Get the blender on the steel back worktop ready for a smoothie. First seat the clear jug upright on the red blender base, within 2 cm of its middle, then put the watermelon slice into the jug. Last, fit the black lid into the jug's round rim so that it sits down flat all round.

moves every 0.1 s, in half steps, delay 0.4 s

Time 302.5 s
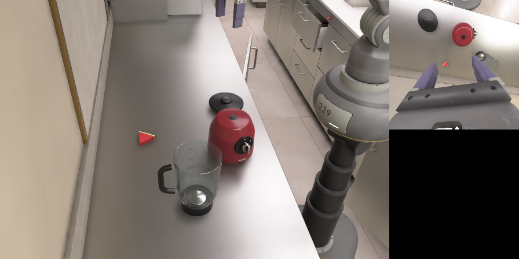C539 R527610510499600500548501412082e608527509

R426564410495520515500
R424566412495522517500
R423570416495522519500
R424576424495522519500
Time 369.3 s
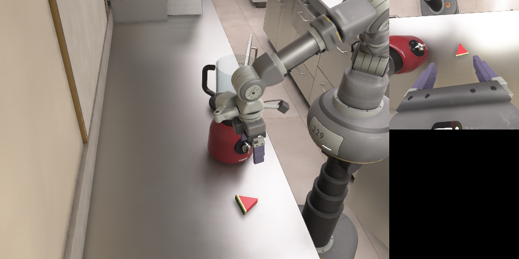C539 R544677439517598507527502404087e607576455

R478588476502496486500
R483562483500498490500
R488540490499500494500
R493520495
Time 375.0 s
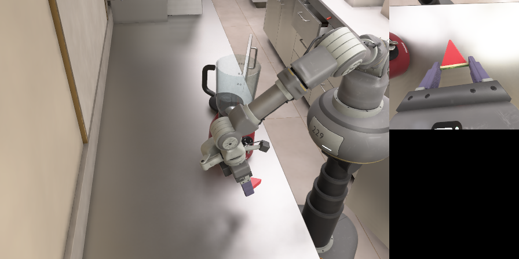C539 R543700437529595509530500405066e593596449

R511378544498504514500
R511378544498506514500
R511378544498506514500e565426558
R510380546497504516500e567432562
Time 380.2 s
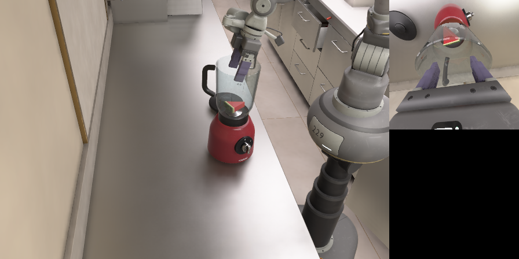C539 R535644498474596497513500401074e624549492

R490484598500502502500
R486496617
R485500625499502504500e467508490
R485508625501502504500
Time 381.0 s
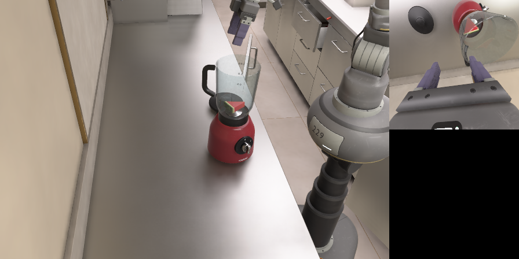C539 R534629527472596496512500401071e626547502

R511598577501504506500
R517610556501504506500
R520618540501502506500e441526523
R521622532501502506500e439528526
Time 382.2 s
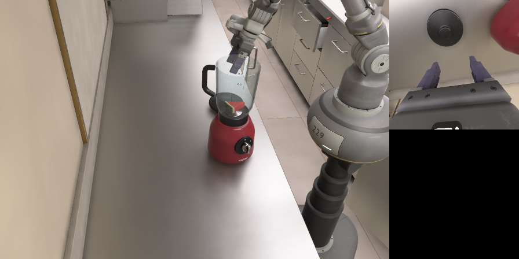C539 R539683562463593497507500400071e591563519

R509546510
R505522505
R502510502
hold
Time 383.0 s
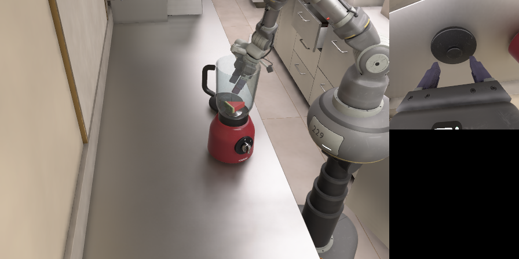C539 R543705567459591498505500400071e578577529

R476536498
R468550497
R468556497
R470554497
R478542498
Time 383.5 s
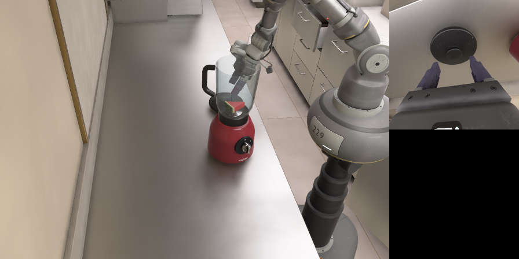C539 R542707567459591498505500400071e576580530

R486530500
R492516499
R498506500
hold
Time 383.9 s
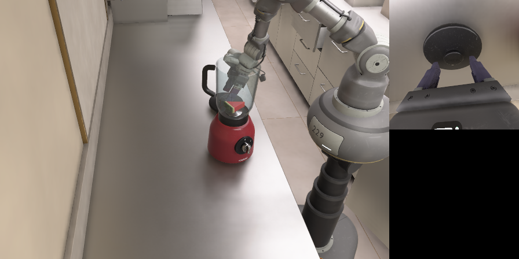C539 R536717567460591498505500400071e569589530

R500500500500500500460
R500500500500500500460
R500500500500500500460
hold
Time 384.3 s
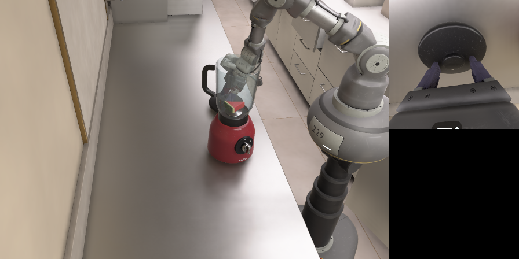C539 R535720567459591498505500400071e568591530

R500500500500500500460
R500500500500500500490
R500500500500500500490
R500500500500500500490
hold
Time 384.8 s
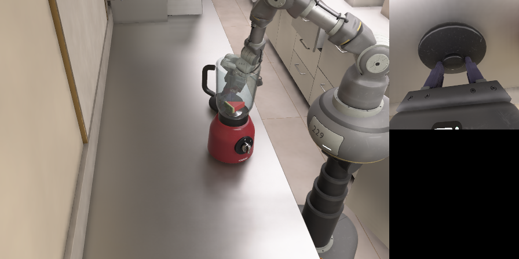C539 R535720567459591498505500400051e568591530

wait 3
R500486500
R500468500
R500436498
R501410494
R498386489
R494376485
R495370483
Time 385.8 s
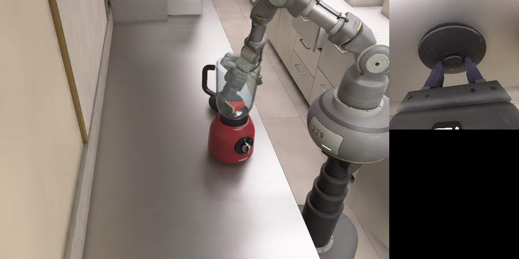C539 R534716567459591498505500400050e571587529

R495370481
R495370481
R493370481
R493370481
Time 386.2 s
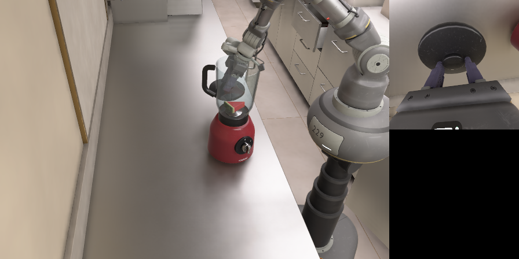C539 R534696565459591498505500400050e583570524

R493370481
R493370481
R493370479
R494370475
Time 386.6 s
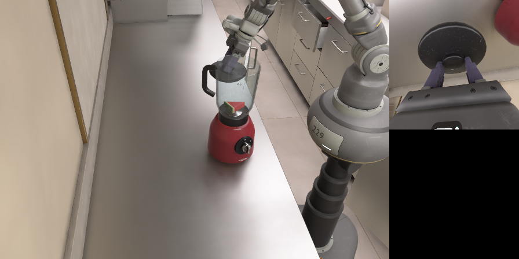C539 R533672561459591498505500400050e598558515

R495372467500498500500e572474482
R497380449
R498394429
R502416407500498500500
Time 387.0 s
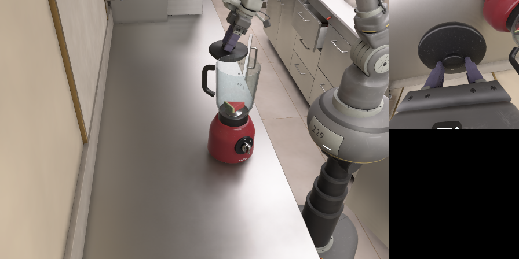C539 R532648557459591498505500400050e612551510

R505440389500496500500
R507468377500494500500
R508490371498494500500
R508506369498494500500
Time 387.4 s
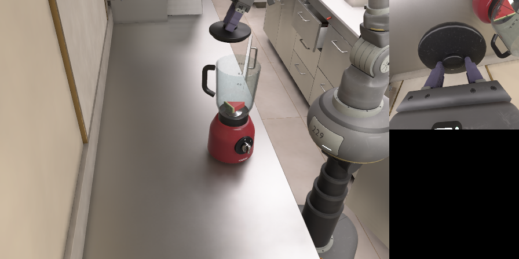C539 R531627547459591498506500400050e627546509

R510514370
R510518378500496500500
R510516392500496500500
R507512422498496500500
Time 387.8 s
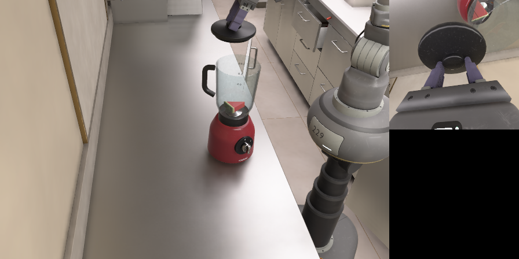C539 R532621525459591497509501400050e637545513

R505508448
R502504474
R502500486
hold
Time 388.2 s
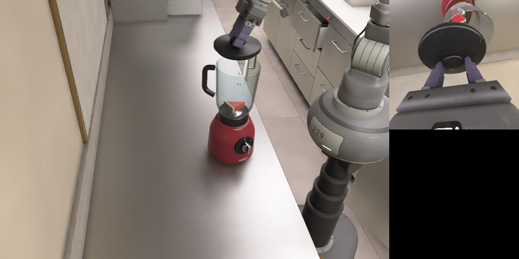C539 R534624505459591496511501401050e638545512

hold
hold
R502512502
R502522502
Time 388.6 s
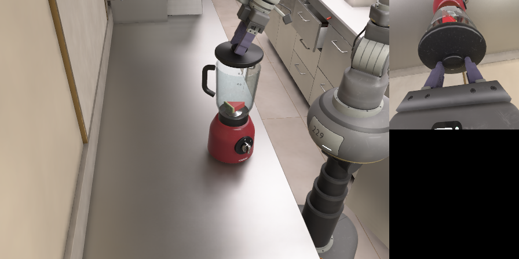C539 R534625497459591495512500401050e637545511

R502532500
R502532500
R502532500
R502530500
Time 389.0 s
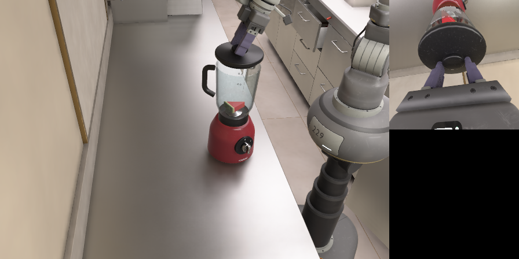C539 R534627498460591495512500401050e637545511

R500530500
R500530500
R502534500
R502540500
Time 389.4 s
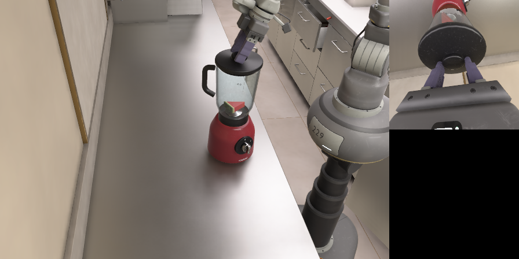C539 R534633498459591495512500401050e635545508

R502542500
hold
hold
R502532500
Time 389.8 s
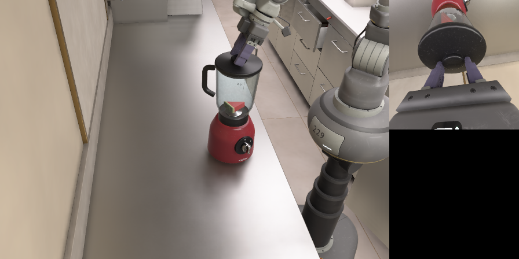C539 R534634498458590495512500401051e634545508

R502520500
R502508500
R502500500
R502496500
hold
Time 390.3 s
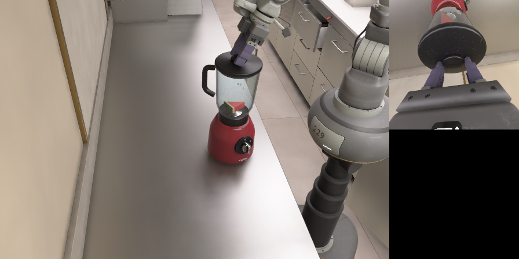C539 R534634498457590495512500401051e635545508

hold
R502496502500500498521
hold
hold
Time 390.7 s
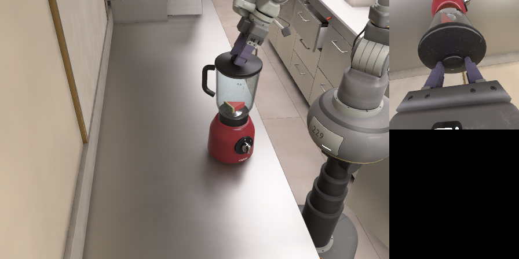C539 R534634498459591495512500401050e635545508

hold
R504498501
hold
hold
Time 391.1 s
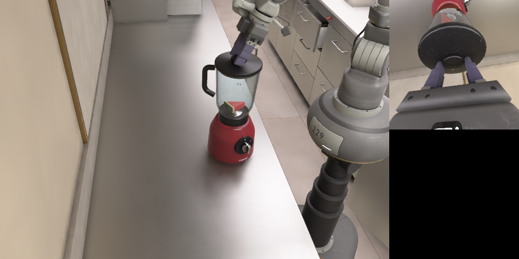C539 R534634498459591495512500401056e635545508

R504488499
R510472500
R524446502
R541428507
R567422509
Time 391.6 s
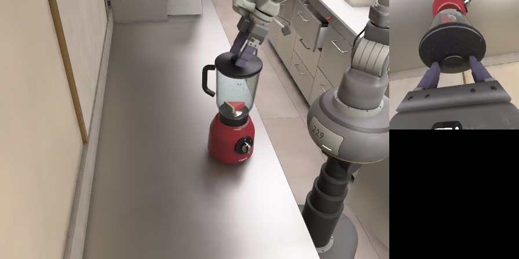C539 R535634498460591495512500401071e635545508

R589430511
R599446513
R595462514e579524582
R571478510e557520560
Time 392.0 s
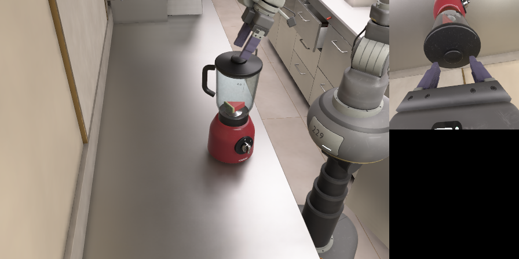C539 R540624498459591495512500401071e645545520

R548488506
R524494502
R512498500
R506500499
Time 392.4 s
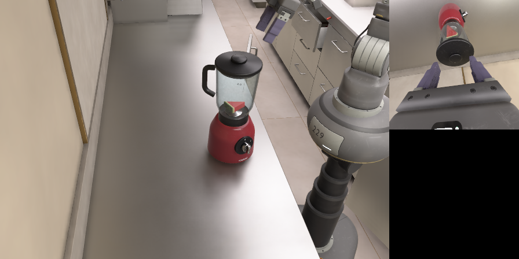C539 R557614501459591495512500401071e660549535

hold
hold
hold
hold
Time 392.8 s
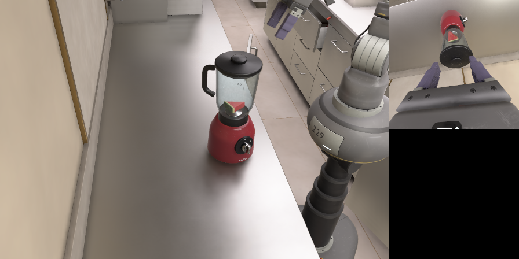C539 R562613501459591495512500401071e663550538

hold
hold
hold
hold
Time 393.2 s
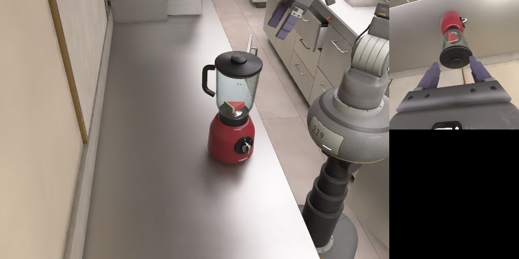C539 R562613501460591495512500401071e663550538

hold
hold
hold
hold
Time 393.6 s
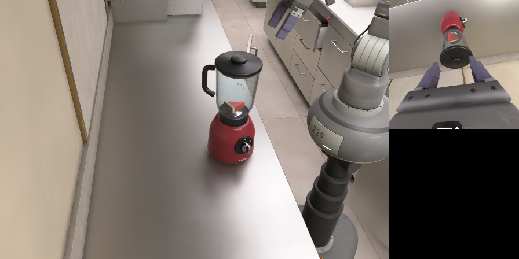C539 R562613501460591495512500401071e663550538

done
